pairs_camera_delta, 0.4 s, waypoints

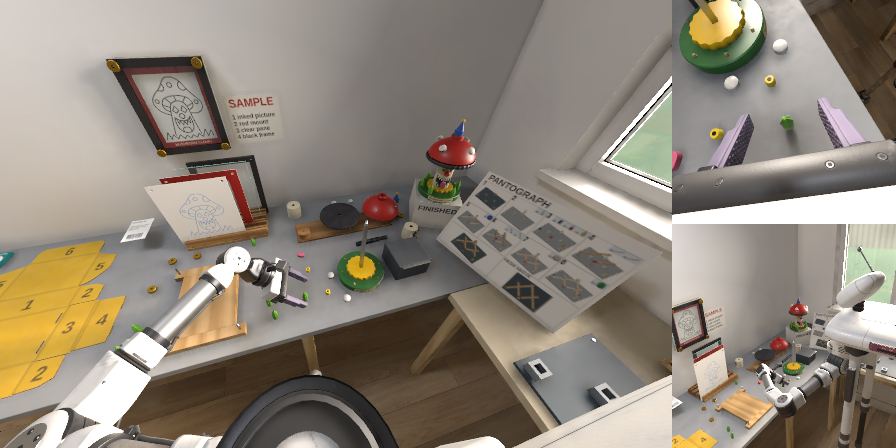R -100 202 676, 70 49 52, 7 68 -73, 76. Base. Head -16 43. Camera 1416, 0 -74 -68

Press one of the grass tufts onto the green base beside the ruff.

position x=+2 y=+14 z=+13 grip=-44 | base forward=+0 left=+0 turn_left=+0.0
